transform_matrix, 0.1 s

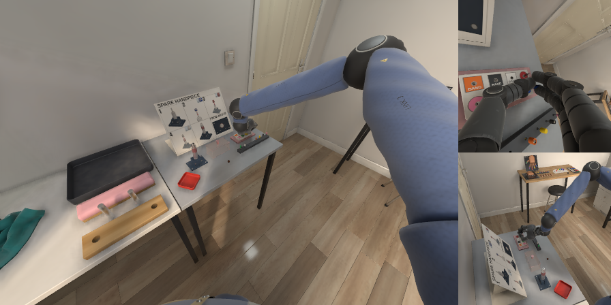R 1006 -48 58, 80 -20 -57, 26 -75 61, 0, tips 0 -9 175, 15 4 176, -15 10 178. Base. Camera 142 4 597, 75 7 -66, 9 -100 0
matrix: 0.550 0.255 0.795 1.006 0.635 -0.746 -0.200 -0.048 0.542 0.615 -0.573 0.058; gripper: 0.000; thumb: 0.000 -0.009 0.175; index: 0.015 0.004 0.176; middle: -0.015 0.010 0.178
base: 0.000 0.000 0.000

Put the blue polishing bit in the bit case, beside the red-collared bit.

matrix: 0.550 0.255 0.795 1.006 0.635 -0.746 -0.200 -0.048 0.543 0.615 -0.572 0.054; thumb: 0.000 -0.001 0.171; index: 0.015 0.000 0.174; middle: -0.015 0.000 0.174
